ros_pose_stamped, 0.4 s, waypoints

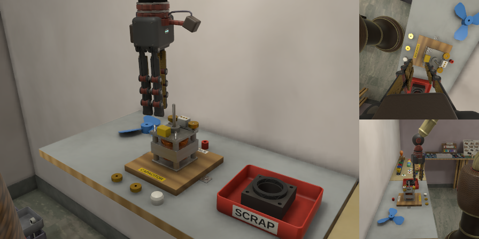R 516 136 195, 1 0 -100, 84 55 0, 35. Camera 171 -415 422, 54 75 -38, 80 -59 -1
pose: {position: {x: 0.5156, y: 0.1358, z: 0.1946}, orientation: {x: 0.476, y: 0.880, z: -0.001, w: 0.004}}
gripper: {position: 0.0355}

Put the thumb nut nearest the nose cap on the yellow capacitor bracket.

pose: {position: {x: 0.4558, y: 0.1329, z: 0.1152}, orientation: {x: 0.472, y: 0.882, z: -0.001, w: -0.002}}
